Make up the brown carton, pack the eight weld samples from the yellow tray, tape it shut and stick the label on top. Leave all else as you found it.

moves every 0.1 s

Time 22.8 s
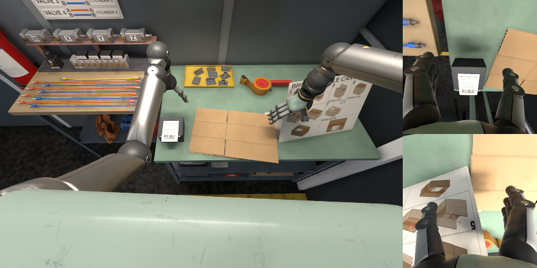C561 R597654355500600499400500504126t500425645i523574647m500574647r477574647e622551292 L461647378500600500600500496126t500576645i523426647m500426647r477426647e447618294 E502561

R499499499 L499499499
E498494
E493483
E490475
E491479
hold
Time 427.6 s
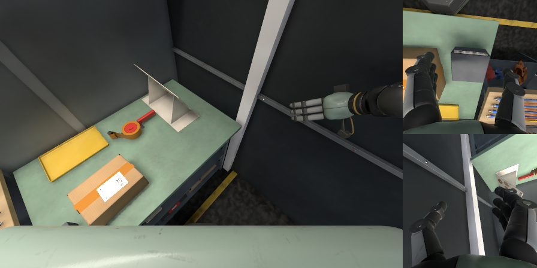C555 R592606349475575561406495467092t500444645i523554647m500554647r477554646e644553239 L368667243500600500431500427126t500575645i523427647m500426647r477425647e369547185 E500555

R488499498 L502494518501500498500t500496500i500503500m500503500r500504500
R476499497 L503488537503499497500t500493500i500506500m500507500r500508500e486506520
R471500499 L503486545504499497500t500490500i500509499m500510499r500510499e485509522
R471500499 L502486546504498497500t500489500i500510499m500510499r500510499e487508523
R472500498 L503487545504498497500t500491499i500510499m500510499r500510499e486507526
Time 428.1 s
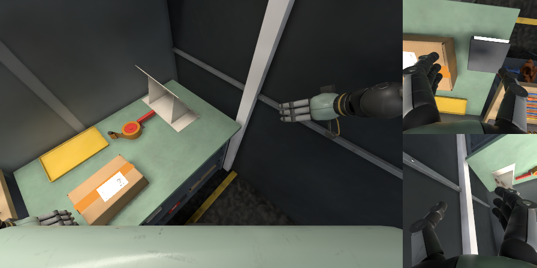C555 R581606349475575561406495468092t500444645i523554647m500554647r477554646e644550245 L370662261504600505433507426111t500565645i523437647m500437647r477437647e363550194 E500555

R472500496e496487518 L503486544504499497500t500493500i500510500m500510500r500510500e485508527
R473499496 L503486543504499497500t500494500i500510500m500510500r500510500
R473498497 L504486543504499497500t500494500i500511500m500511500r500511500
R472500497500499500500 L504486543504499497500t500493500i500511500m500511500r500511500
R472499498 L503486544504498497500t500492500i500512500m500511500r500512500
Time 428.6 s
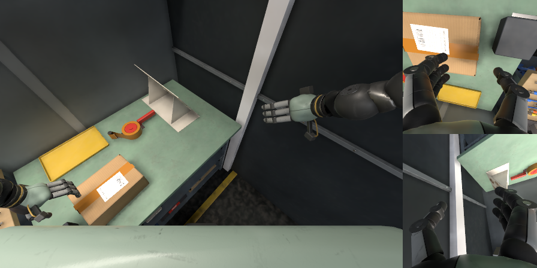C555 R566606348475576561406495467092t500444645i523554647m500554647r477554646e642542257 L372654285510599512435516426086t500556645i523452647m500453647r477453646e357553210 E500555

R472499497 L503486544504498497500t500491500i500512500m500511500r500512500e492506530
R472500496 L504486543504499497500t500491500i500512500m500512500r500512500
R472499496e486481528 L504485543504499497500t500490499i500505500m500505500r500505500
R474499497 L504486540504499497500t500490499i500505500m500505500r500505500
R485499498 L502491525503499498500t500490500m500503500
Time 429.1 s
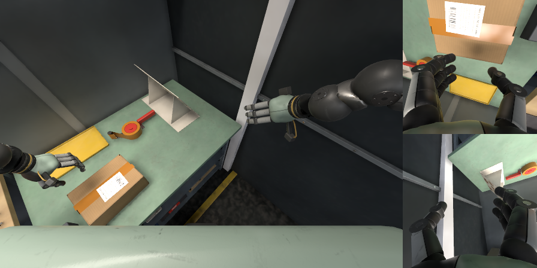C555 R551606346475576560406495467092t500444645i523554647m500554647r477554646e635533272 L374647309515597519438524425061t500544645i523465647m500465647r477466647e353554226 E500555

R495500498 Lt500490500m500503500
Lt500496500i500503500m500503500r500503500
L502498497t500485497i500509498m500509498r500509498
Lt500498500i500501500m500501500r500501500
Lt500499500i500498500r500498500
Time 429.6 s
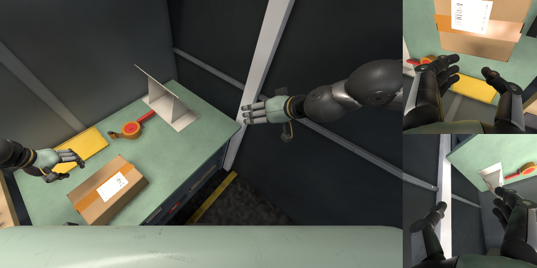C555 R549606346475576561406495467092t500444645i523554647m500554647r477554646e634533273 L374646311515597521439526425041t500531644i523472646m500472646r477473646e353554227 E500555

R501500501 Lt500503501i500496501m500496501
R502500501
R502499500
hold
hold
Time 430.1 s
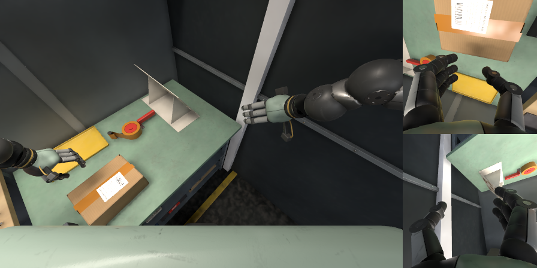C555 R550606347475576560406495467092t500444645i523554647m500554647r477554646e634533273 L374646311516597520439526425047t500533645i523469647m500468647r477469646e353554227 E500555

hold
B502499498
B511495493
B523490487
B534485480
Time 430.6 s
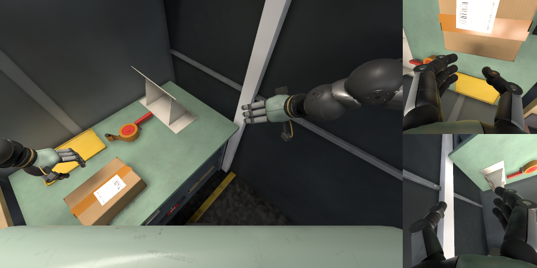C555 R550606348475575561406496467092t500444645i523554647m500554647r477554646e636533276 L374647313516596521439526425047t500533645i523469647m500468647r477469646e354554230 E500555

B543482474
B549479471
B550478470
B547479471
B540482475
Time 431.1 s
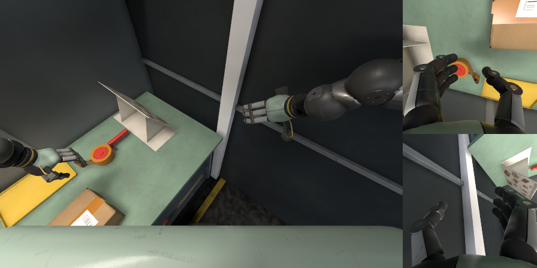C556 R550607346475576560406495467092t500444645i523554647m500554647r477554646e634533271 L374647311515597520439525425047t500533645i523469647m500468647r477469646e353554225 E500555

B531486480
B521491487
hold
hold
hold
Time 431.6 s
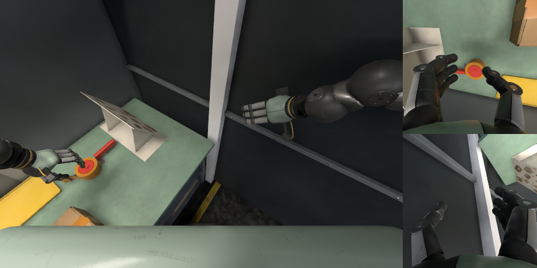C556 R550606346475576560406495467092t500444645i523554647m500554647r477554646e634533271 L374646310515597520439525425047t500533645i523469647m500468647r477469646e352554225 E500555

hold
hold
hold
hold
hold
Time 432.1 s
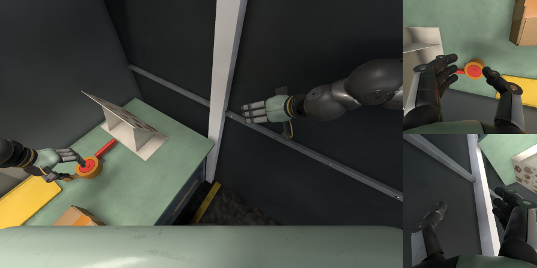C555 R550607347475576560406495467092t500444645i523554647m500554647r477554646e634533273 L374647311515597520439526425047t500533645i523469647m500468647r477469646e353554227 E500555

hold
hold
L502492521502499499500
L505486544504499497500
L506483554504499496500
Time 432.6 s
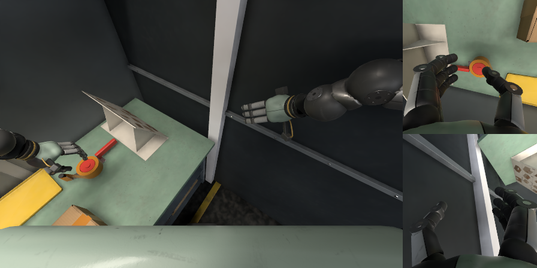C555 R550606347475576561406495467092t500444645i523554647m500554647r477554646e634533274 L375644321517596523440529426047t500533645i523469647m500468647r477469646e353554234 E500555

L505483552504498496500
L506483550505498497500
L505483548506498497500
L505483548505498497500
L505482550505498497500
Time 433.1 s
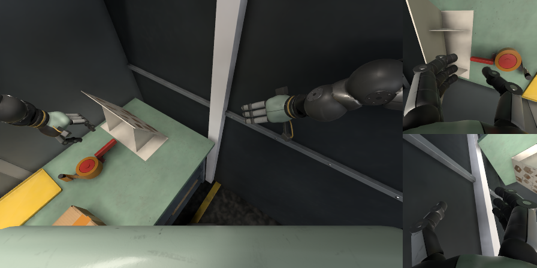C555 R550606346475576560406495467092t500444645i523554647m500554647r477554646e634533273 L377635349523592532445539426047t500533645i523469647m500468647r477469646e354552253 E500555

L506483551505499496500e510493538
L506484551505499496500
L505482551505498497500
L505484545505498497500
L504489528
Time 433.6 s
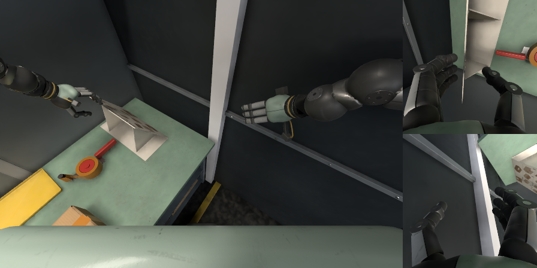C556 R550606346475576560406495467092t500444645i523554647m500554647r477554646e634533272 L380626377529587540450549429047t500533645i523469647m500468647r477469646e361549273 E500555

L501496507
hold
hold
hold
hold
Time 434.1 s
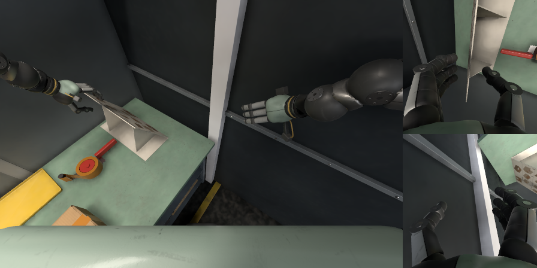C555 R550606346475576561406495467092t500444645i523554647m500554647r477554646e634533272 L380625379529587541450550429047t500533645i523469647m500468647r477469646e362549275 E500555

L506518509t500497500i500504500m500504500r500503500
L510535516500501500500t500493500i500507500m500507500r500506500
L511538516t500490500i500505500m500505500r500510500
L509529513t500495500i500505500m500505500r500504500
L507518507t500495500i500505500m500505500r500504500
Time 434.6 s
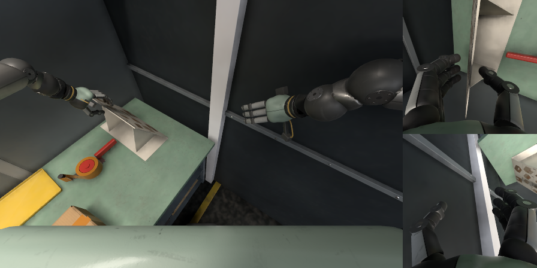C556 R550606346475576560406495467092t500444645i523554647m500554647r477554646e634533272 L384640386530587540450550429034t500526645i523474647m500474647r477476646e367555283 E500555

L504508502t500496499i500503499m500503499r500501500
L502502500t500485495i500507498m500508498r500507498
Lt500499500i500502500m500502500r500502500
Lt500494499i500504500m500504500r500503500
Lt500505502i500499501m500498501r500499501
